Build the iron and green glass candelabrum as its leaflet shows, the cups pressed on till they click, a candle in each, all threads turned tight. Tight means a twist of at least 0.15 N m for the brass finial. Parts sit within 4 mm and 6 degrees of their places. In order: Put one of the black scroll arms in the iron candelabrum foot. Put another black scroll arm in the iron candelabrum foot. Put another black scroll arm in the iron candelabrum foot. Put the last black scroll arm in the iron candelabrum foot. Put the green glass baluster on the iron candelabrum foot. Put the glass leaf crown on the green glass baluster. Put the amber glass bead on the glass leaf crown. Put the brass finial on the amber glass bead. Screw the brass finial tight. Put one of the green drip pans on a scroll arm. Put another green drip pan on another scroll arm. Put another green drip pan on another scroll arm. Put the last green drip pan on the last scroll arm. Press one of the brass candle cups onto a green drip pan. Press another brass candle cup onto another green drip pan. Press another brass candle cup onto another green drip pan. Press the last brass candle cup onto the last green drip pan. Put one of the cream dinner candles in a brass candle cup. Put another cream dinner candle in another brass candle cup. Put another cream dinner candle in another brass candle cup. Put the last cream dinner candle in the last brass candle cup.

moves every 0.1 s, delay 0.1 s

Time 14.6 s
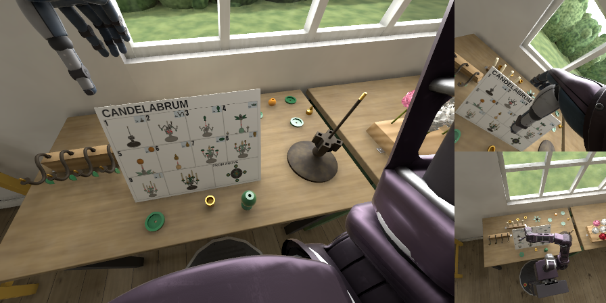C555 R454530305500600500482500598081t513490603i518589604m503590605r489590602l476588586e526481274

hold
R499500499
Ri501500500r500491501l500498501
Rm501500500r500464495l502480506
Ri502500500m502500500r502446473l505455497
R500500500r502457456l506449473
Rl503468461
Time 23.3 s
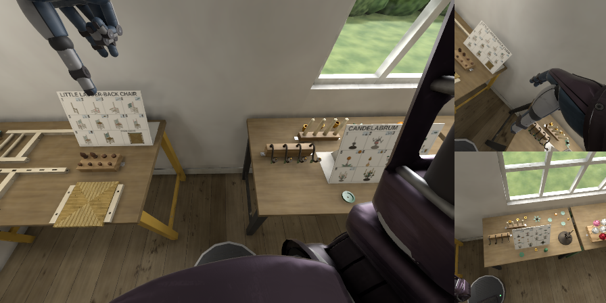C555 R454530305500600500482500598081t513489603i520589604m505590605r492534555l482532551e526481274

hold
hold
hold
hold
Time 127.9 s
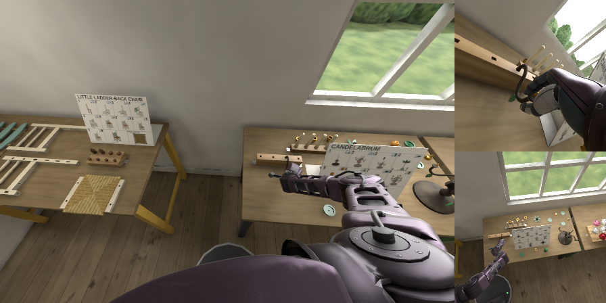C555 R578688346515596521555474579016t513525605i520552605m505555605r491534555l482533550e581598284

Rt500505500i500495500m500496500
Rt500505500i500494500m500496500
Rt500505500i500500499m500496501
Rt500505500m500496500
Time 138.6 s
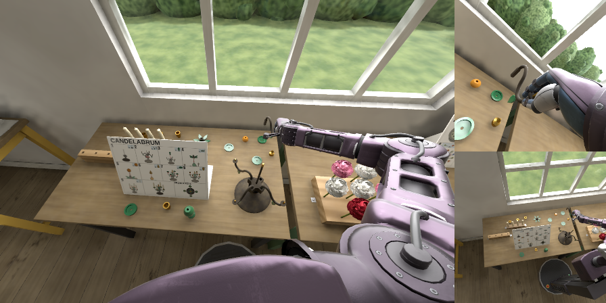C555 R554637369504597525516474595002t513533604i520546606m505548604r492537547l482535543e592573291

hold
R499498499
hold
hold
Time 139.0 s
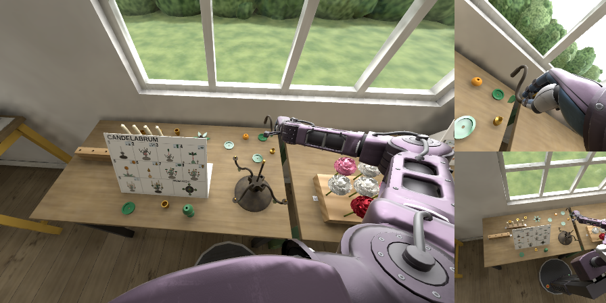C555 R554635369504597525517474595002t513533604i520546606m505548604r492537547l482535543e592572291

hold
R499492499500495500500
R499482498500489500500
R500472496500480500500
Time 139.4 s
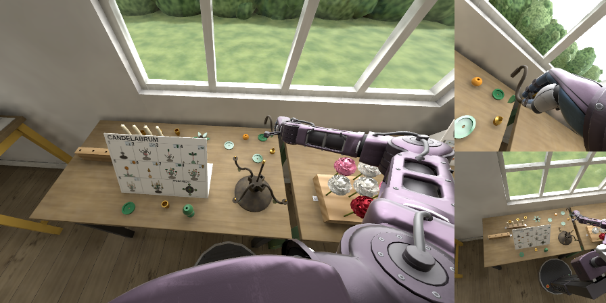C555 R554635369504597525515475596002t513533604i520546606m505548604r492537547l482535543e593571291

R500467494500473500500
R501466490499467499500
R500467486499465499500
R499476484500469500500
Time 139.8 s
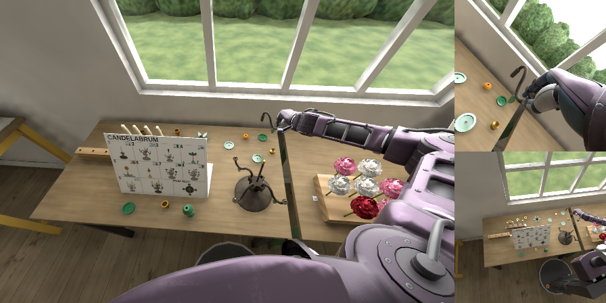C555 R554624367497597524483476596002t513533604i520546606m505548604r492537547l482535543e599563286

R498486484501474501500e509478490
R499492484500477501500e506482493
R500496485500479500500e504490494
R499500485500479500500e503502494
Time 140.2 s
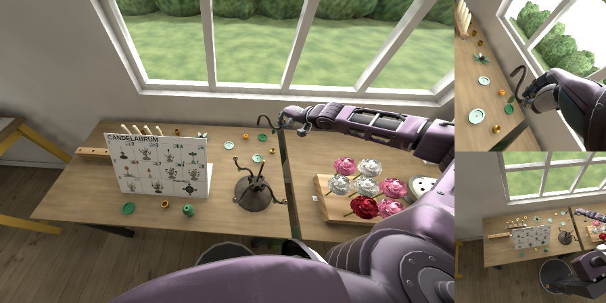C555 R554617362489597521450476583002t513533604i520546606m505548604r492537547l482535543e603555281

R498504484500479500500e503509493
R498506483500478500500e502514494
R498510481500472500500
R497515479500467500500
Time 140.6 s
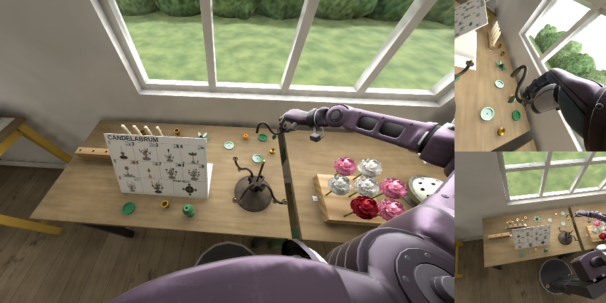C555 R554619356484597517429476567002t513533604i520546606m505548604r492537547l482535543e604557279

R496519479501463500500
R497522479501462500500
R498524481500464500500
R498526483500467500500t500512496
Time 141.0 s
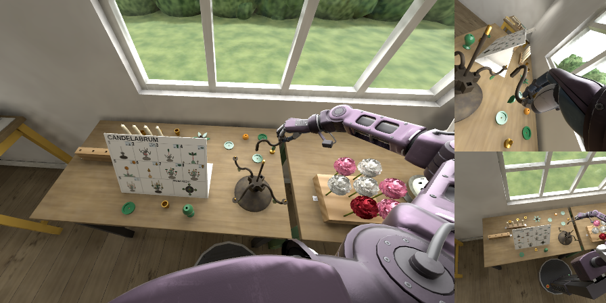C555 R553626348478597509407477528002t513533604i520546606m505548604r492537547l482535543e602563282

R498526487500473500500
R499524490500478499500
R499520493500483499500e483511517
R499515495500488499500
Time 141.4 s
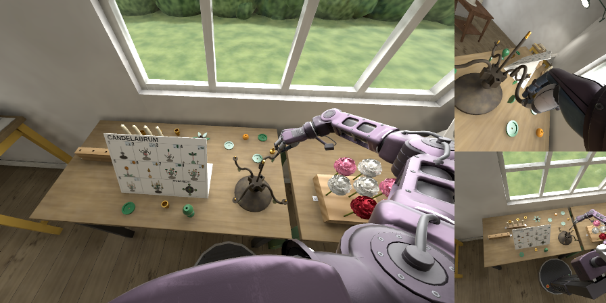C555 R553636342476597501403476492002t513533604i520546606m505548604r492537547l482535543e595570289

R499509497
R499504498
hold
R499499499500500500500
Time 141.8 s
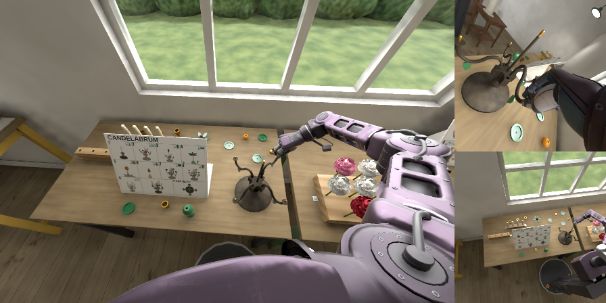C555 R553640341477597498404477481002t513533604i520546606m505548604r492537547l482535543e592572292

hold
hold
hold
hold
hold
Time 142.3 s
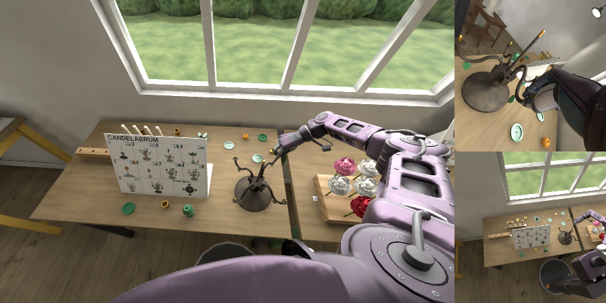C555 R553641341477597498404477481002t513533604i520546606m505548604r492537547l482535543e592572292

R500499499
hold
hold
hold
R499500498500499501500
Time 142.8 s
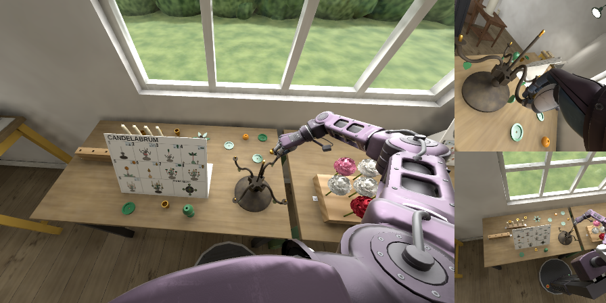C555 R553641341477597498404477481002t513533604i520546606m505548604r492537547l482535543e592572292

R500502498500498502500
R500503497501498503500
R500503498
R500503498501499501500
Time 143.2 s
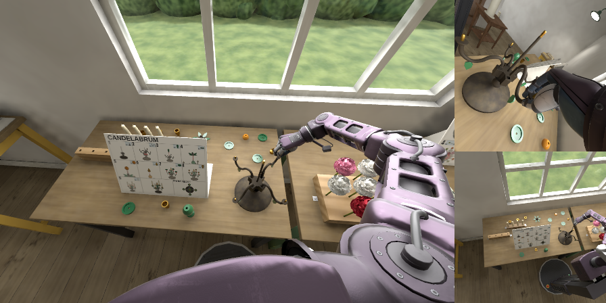C555 R553641341475597498405475479002t513532604i520546606m505548604r492537547l482535543e591573292

R499503498
R499502498
R499502499
R499502499
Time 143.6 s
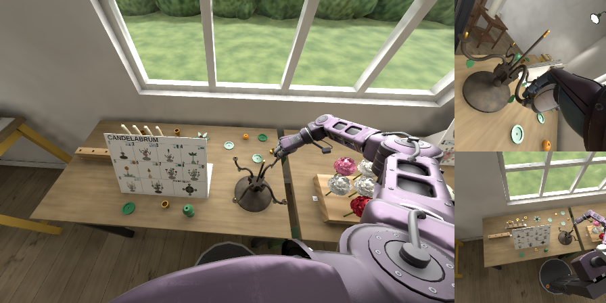C555 R553643341474597499406475478002t513533604i520546606m505548604r492537547l482535543e591574292

R499502499
R499502499
R499503499
R499504500
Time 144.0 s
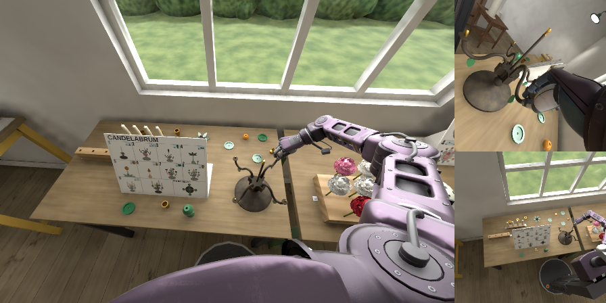C555 R553644341474597499406475478002t513532604i520546606m505548604r492537547l482535543e590575292

R500504500
R499504499
R498505498
hold
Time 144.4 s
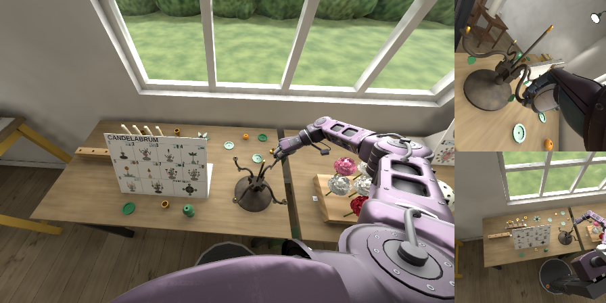C555 R553646341474597499406475478002t513533604i520545605m505548604r492537547l482535543e589576293

hold
hold
R499502498
R499505498
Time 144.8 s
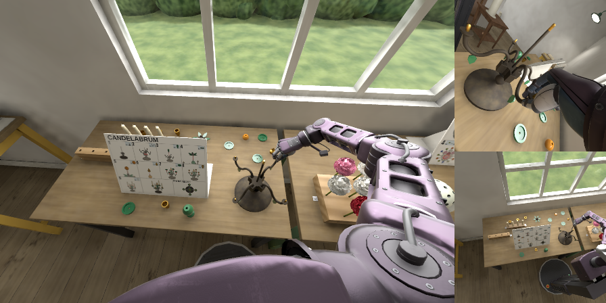C555 R553647341474597499406475478002t513532604i520545605m505548604r492537547l482535543e589577293

R499508498
R499509499
R499508499
R499506499
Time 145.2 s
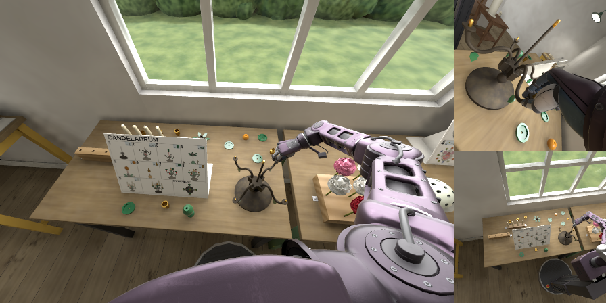C555 R553650341474597499406475478002t513532604i520545605m505548604r492537547l482535543e587579293

hold
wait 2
R499500499t500510497i500497499m500495498
Rt500503499i500499500m500498499
Rt500499500i500501500m500501500
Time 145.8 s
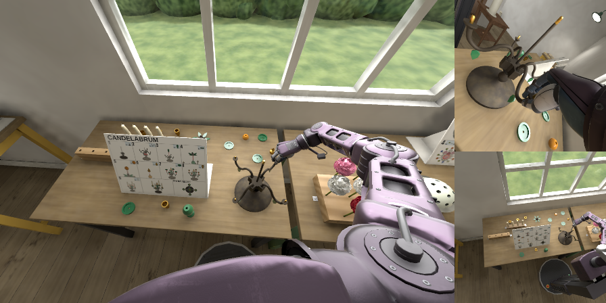C555 R553652341474597499406475478002t513532604i520545605m505548604r492537547l482535543e586580294

Rt500497500i500503500m500503500
Rt500496500i500505500m500505500
Rt500484500i500515500m500517500r500498502l500499503
Ri500516500m500513501r500499503
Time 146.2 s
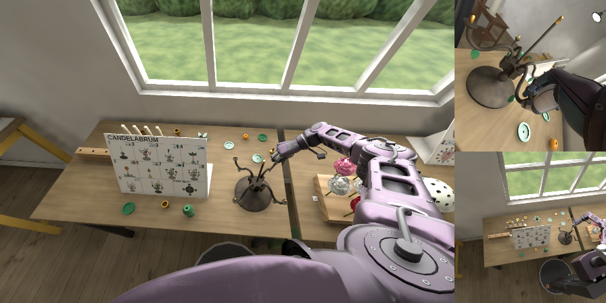C555 R553652341474597499406475478008t513529605i520548606m505551605r492537547l482535543e586580294

Rt500489500r500498505l501498505
Rt500496500m500501500r500499503l500500503
Rr500498503l500500502
Rr500499503l500500501
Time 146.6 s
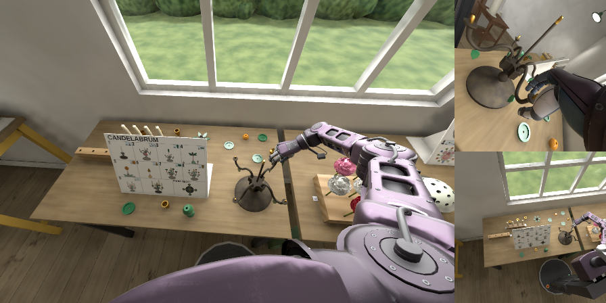C555 R553652341474597499406475478036t513515605i520564606m505564605r492534551l482534547e586580294

Rl500500501
R499498499r500501502l501499502
R499492499
R499485499r500500501
R499478499
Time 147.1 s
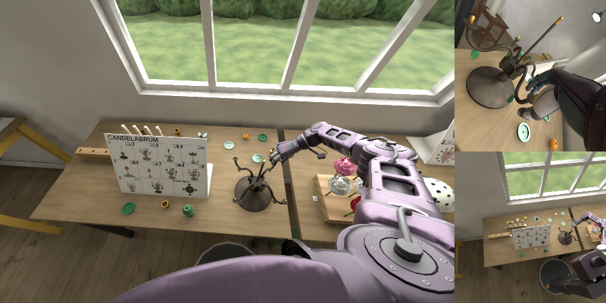C555 R553651341474597499406475478037t513514605i520564606m505563605r492534555l482533550e586580294

R499475499
R499478499e509485497
R499483499
hold
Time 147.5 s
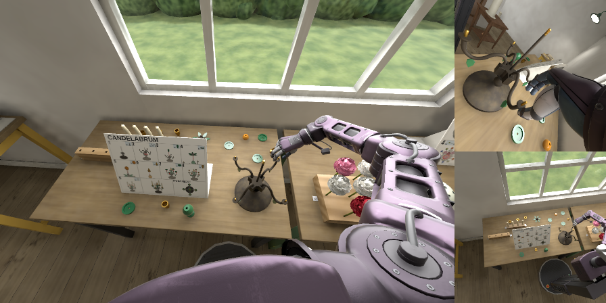C555 R553644341474597499406475478037t513514605i520564606m505563605r492534555l482533550e591574292

R499496499
hold
hold
R498490499t500489500i500511500m500512500
R497478498499500499500t500487500i500513500m500513500
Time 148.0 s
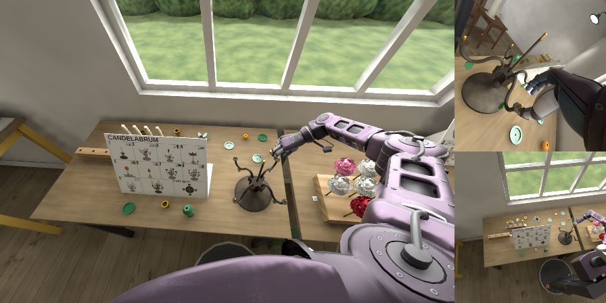C555 R553641341474597499406475478037t513514605i520564606m505563605r492534555l482533550e591573292

R494460497m500511500
R488448494498500498500
R477441490497500497500
R466443484496500496500
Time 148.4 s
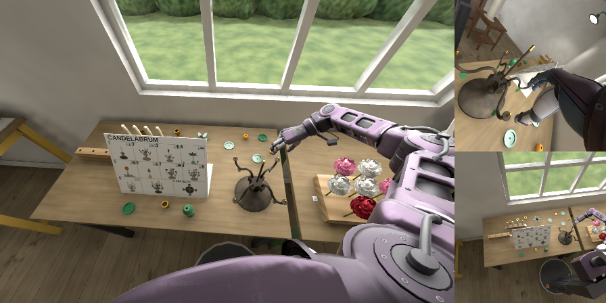C555 R551628340476597498405476479062t512502605i520577606m505576605r492534555l482533550e596567289

R454453479496501496500e506479497
R445466475495501496500e500485503
R438481471495500495500e492492512
R435494470495500495500e486497518
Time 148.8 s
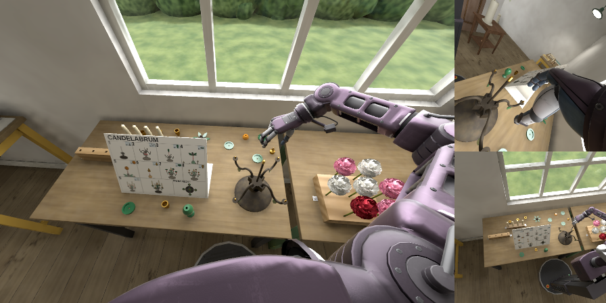C555 R536610333481598493404481481063t512501605i520577606m505577605r492534555l482533550e598558288

R433505470495500495500
R434512470494500496500
R436519470494500496500
R438525471495500495500e460510532
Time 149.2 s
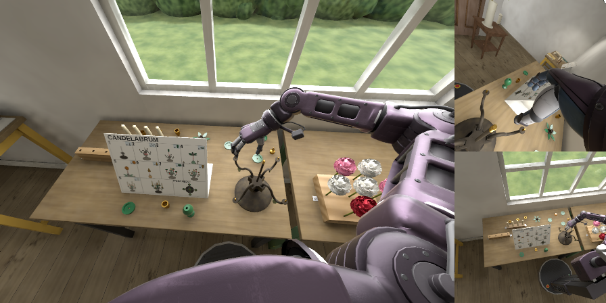C555 R511610322489598486403486482063t512501605i520577606m505577605r492534555l482533550e591559297

R439530472495500495500e454511532
R440533473495500495500e449513530
R442537473495500495500
R445541474496500495500
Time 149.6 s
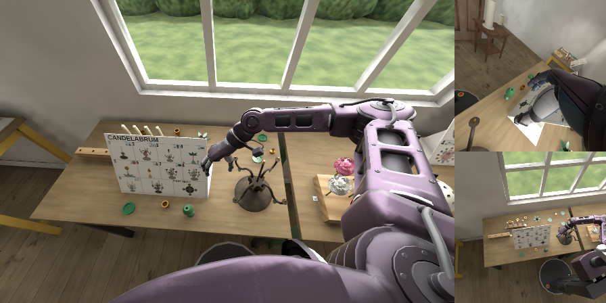C555 R489620311495598479402491482063t512501605i520577606m505577605r492534555l482533550e574563309

R447546475496500496500
R450549477497500496500
R457550479497500497500e447532500
R464550483498500497500e453531495
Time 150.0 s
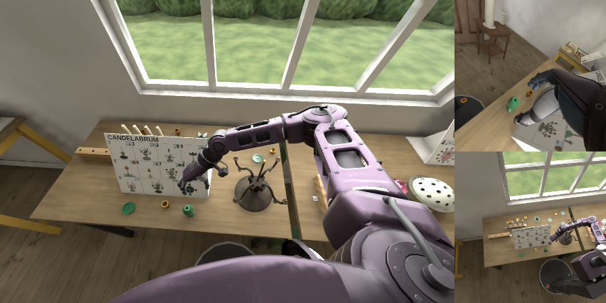C555 R469636302502596473402497482063t513501605i520577606m505577605r492534555l482533550e552573315

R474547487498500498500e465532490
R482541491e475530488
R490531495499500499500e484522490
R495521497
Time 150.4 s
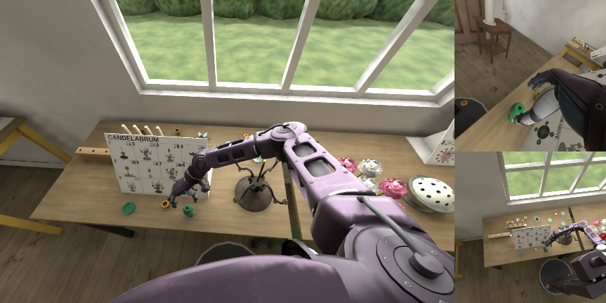C555 R459652297505595470402499482063t513501605i520577606m505577605r492534555l482533550e538585312

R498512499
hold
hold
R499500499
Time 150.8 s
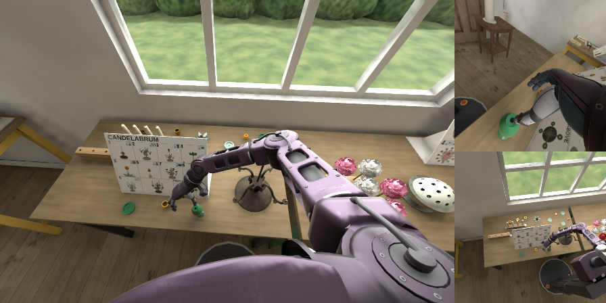C555 R457660296505595469402500482063t513501605i520577606m505577605r492534555l482533550e535588310

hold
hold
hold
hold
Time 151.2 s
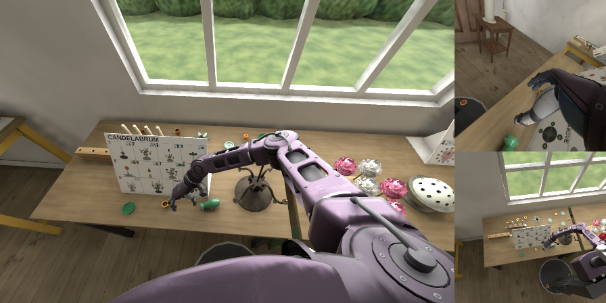C555 R457660296505595469402500482063t513501605i520577606m505577605r492534555l482533550e535588310

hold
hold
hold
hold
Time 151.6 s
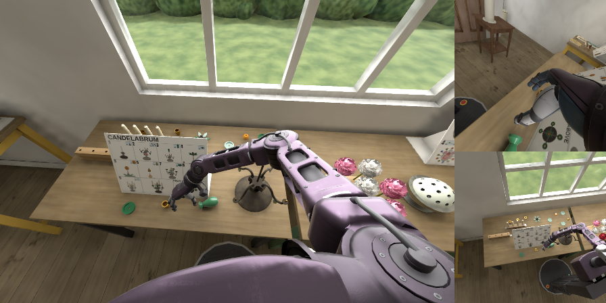C555 R457660296505595469402500482063t513501605i520577606m505577605r492534555l482533550e535588310

R507496501501497499500
R515493504501494497500
R528493508502488495500
R536496510502483492500
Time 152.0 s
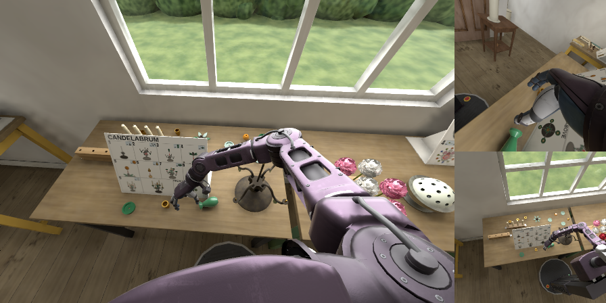C555 R461658297509595471403502477063t513501605i520577606m505577605r492534555l482533550e537587311

R538500510502482492500
R533503509502484493500e507492503
R524506506502489495500e504495502
R515506504502493497500
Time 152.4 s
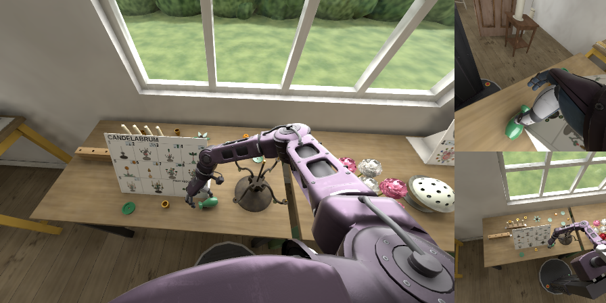C555 R475659301523595477411511457063t513501605i520577606m505577605r492534555l482533550e541584312

R507505501
hold
hold
hold
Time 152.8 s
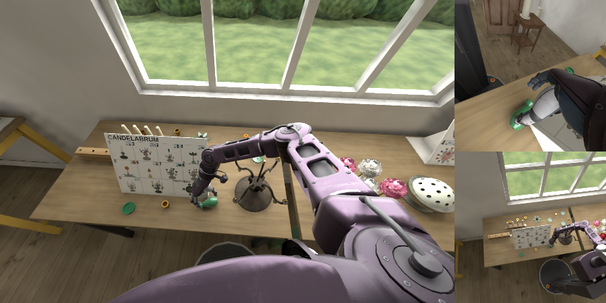C555 R478660302526594479413513453063t513501605i520577606m505577605r492534555l482533550e542584312

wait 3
R500496502500505500500
R501494506500510500500
R502495510499514500500
R503499512499516500500
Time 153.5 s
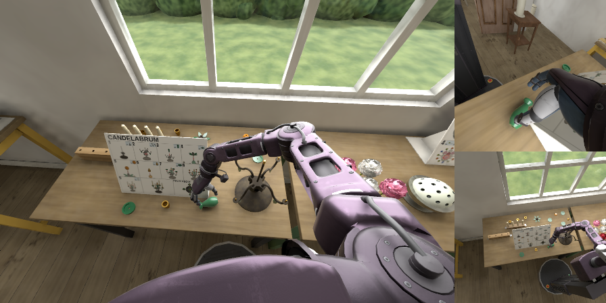C555 R478659304524594477409513461063t513501605i520577606m505577605r492534555l482533550e543583313

R502503510500515500500
R501505507500511499500
R500504502
R500502501500502500500
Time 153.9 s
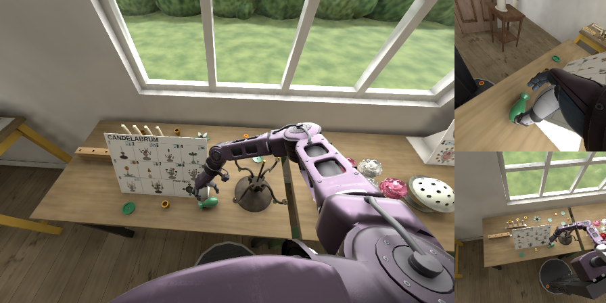C555 R479660307520594472404514477063t513501605i520577606m505577605r492534555l482533550e547583312

R499500499
hold
hold
Re496492504
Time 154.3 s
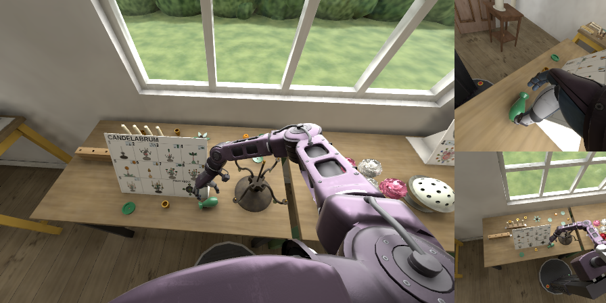C555 R479660307519594472403513477063t513501605i520577606m505577605r492534555l482533550e547584312

Re492486507
Re489481509
Re488481509
Re488483508
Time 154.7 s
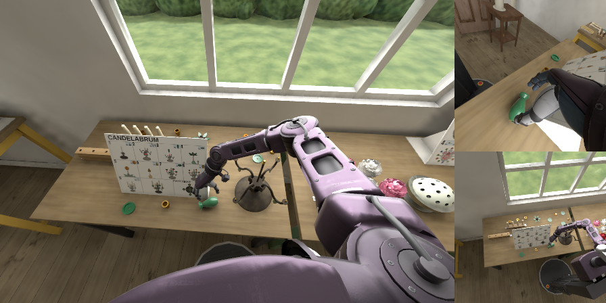C555 R479660307519594472403513477063t513501605i520577606m505577605r492534555l482533550e545579314

hold
hold
hold
hold
hold
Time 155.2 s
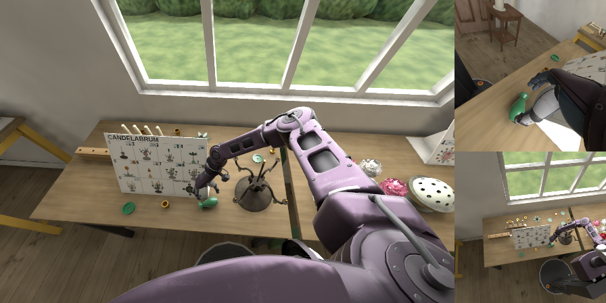C555 R479660307519594472404513477063t513501605i520577606m505577605r492534555l482533550e542575316

hold
R500500499502495500500t500501500m500499500
R501501498505488501500t500506500i499497500m500496500r500500499l500500499
R501503497508479502500t500501500i499500500m500499500r499500500l500500501
R501505496510472504500t500506500i500496500m500496500r500500499l500500499e490501500
R502507496511466506500t500499500i500499500m500501500r500500501l500500501e491502499
